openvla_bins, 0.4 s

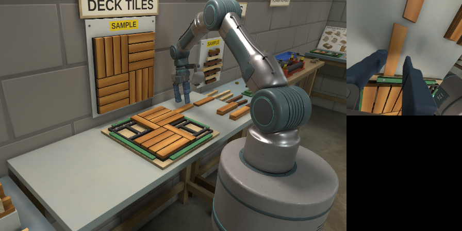R 68 -73 1378, 15 95 27, 76 6 -64, 41. Base. Camera 582, 5 -90 -43

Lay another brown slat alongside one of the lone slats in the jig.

126 151 139 128 128 128 116 128 128 128
